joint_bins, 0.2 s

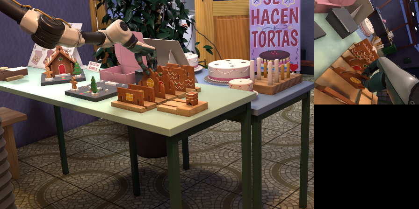R joints 1 54 71 23 -47 20, 386 -706 126, -13 -32 -94, 89 -45 3, 2, tips 15 36 124, 24 52 125, 6 53 125, -9 41 57, -21 39 53. Torso joints 454. Base. Camera -1383 -1304 536, 91 30 -29, 29 -95 -7

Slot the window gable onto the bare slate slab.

127 129 129 129 127 129 0 128 128 128 128 128 128 128 128 128 128 128 128 128 128 128 128 128 128 128
